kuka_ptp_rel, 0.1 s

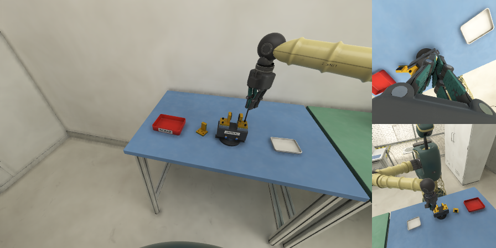R joints 119 47 73 101 110 91 -73, 733 -225 202, 0 1 -100, -82 -57 -1, 4. Torso joints 539. Base. Camera 135 9 549, 78 8 -63, 10 -99 0

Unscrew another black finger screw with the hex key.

PTP_REL {A1 -0.66, A2 -0.25, A3 0.82, A4 -0.28, A5 -0.22, A6 0.45, A7 -11.11}
GRIP(0.0)
